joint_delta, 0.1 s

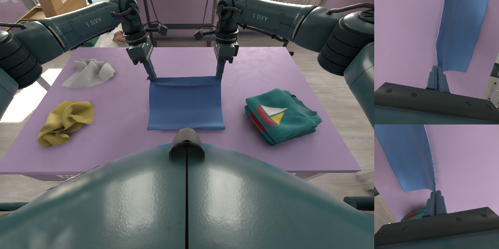R joints 89 15 -97 54 -80 91 -52, 565 -120 927, -17 0 -99, 99 0 -17, 2. L joints 84 23 -86 59 -80 89 -55, 562 128 929, -17 -21 -96, -99 2 17, 2. Torso joints 397. Base. Head 0 57. Camera 99 0 1311, 54 0 -84, 0 -100 0

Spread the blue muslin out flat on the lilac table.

R502503499504489484501499 L501495500489492489492498
